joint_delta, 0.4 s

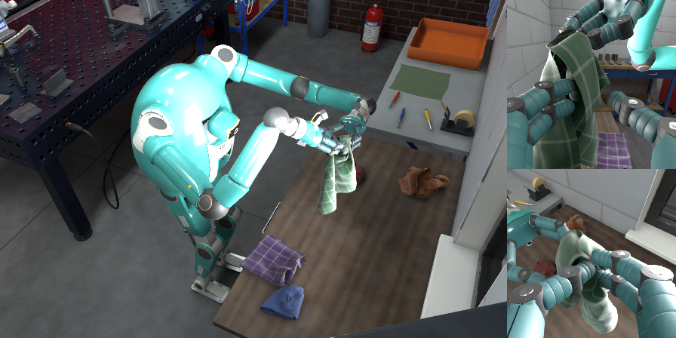R joints 73 41 -23 103 61 -81 110, 577 -58 1196, 64 52 -57, 64 -77 1, 0, tips 0 -5 142, 12 7 145, -12 7 145. L joints 68 32 -29 57 -40 73 -167, 567 4 1148, -12 -99 5, -99 12 -1, 33, tips 0 25 145, 12 -25 147, -12 -25 147. Torso joints 485. Base. Camera 805 -1054 2078, -33 63 -70, 90 42 -4

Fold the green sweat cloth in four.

Rt500516491i500486493m500486493 L499498499502499497500501t500501500i500501500m500501500 B500500500
